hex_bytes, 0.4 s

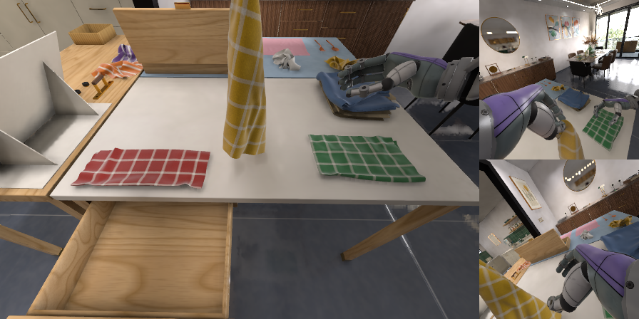R 226 191 366, -90 42 10, 11 0 99, 49, tips 15 15 124, 21 79 125, 4 78 125, -13 80 121. L -6 -14 391, 42 90 -14, -51 10 -85, 0, tips 16 -43 122, 21 -56 126, 4 -54 124, -13 -51 122. Base. Head 0 50. Camera 1253, 0 77 64, 100 0 0

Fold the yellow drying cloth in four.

7C27AF85077982C83F7D980080080080080080080080080080080080082C81C8157387E5994FFF800800800800800800800800800800800800800800800800800
